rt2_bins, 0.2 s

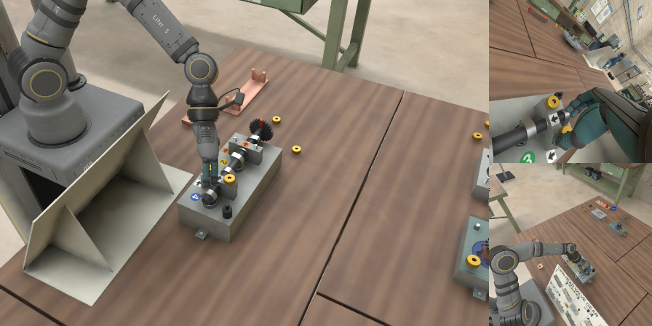R 482 26 980, 0 0 -100, 50 -86 0, 42, tips 12 10 105, 17 64 105, 3 64 106. Base. Camera 836 -502 1635, -33 63 -70, 88 47 0

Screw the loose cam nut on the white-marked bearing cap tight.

0 128 115 128 128 128 128 141 129 129 128 128 128 128 128 128 128 128 128 128
